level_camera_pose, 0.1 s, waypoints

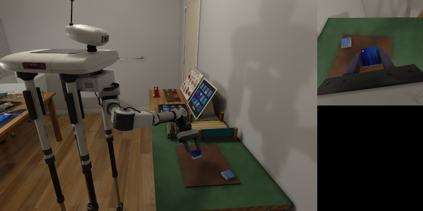R 180 617 848, 30 68 -66, -91 1 -41, 49. Base. Camera 725, -1 38 93, 100 2 0
R545654462530568434409501459049 B500500500

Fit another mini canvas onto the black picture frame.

R548647483544570443420501439040 B501500500
